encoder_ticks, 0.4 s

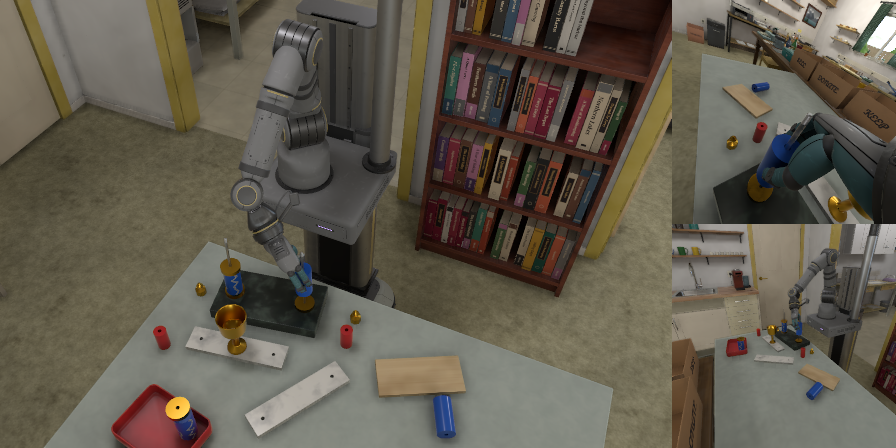R joints -44 10 -40 130 73 46 -84, 389 164 930, -24 29 -93, 75 66 1, 28, tips 14 17 104, 18 57 105, 3 58 105. Torso joints 530. Base. Camera 1100 560 1954, -63 -28 -73, -41 91 0
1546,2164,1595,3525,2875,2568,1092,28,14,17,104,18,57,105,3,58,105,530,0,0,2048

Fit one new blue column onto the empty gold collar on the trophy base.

1584,2267,1630,3535,3016,2585,951,13,15,31,101,17,49,103,3,51,103,530,0,0,2048
